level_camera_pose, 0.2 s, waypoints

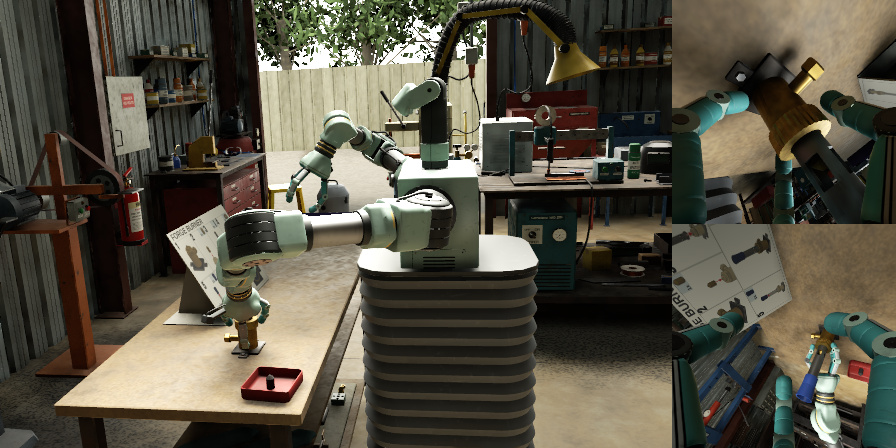R -127 327 1767, -53 84 -10, 51 22 -83, 80, tips 0 -48 147, 41 24 146, -42 24 146. L -256 587 1464, -6 82 57, -91 -28 32, 73, tips 0 44 146, 38 -22 146, -39 -23 146. Base. Camera 653, -1 22 97, 100 5 0
R468582692447584490551522417080t500500500i500500500m500500500 L436647616494582557409472532073t500500500i500500500m500500500 B500500500

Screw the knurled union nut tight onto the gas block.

R468582692447584490550522417080 L437647616480582553404472508073
